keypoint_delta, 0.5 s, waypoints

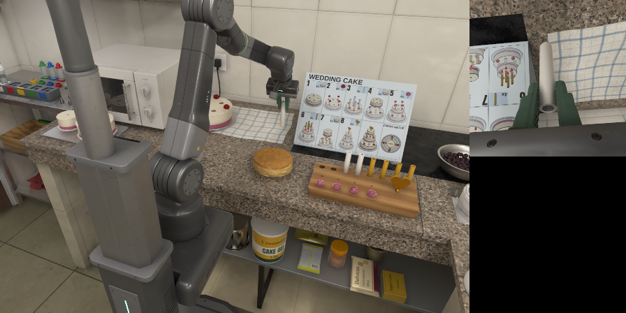R 184 549 1209, 15 91 39, -94 0 35, 18. Base. Camera 743, 0 54 84, 100 1 0

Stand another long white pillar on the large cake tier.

R380479635494500503505500499 B500500500
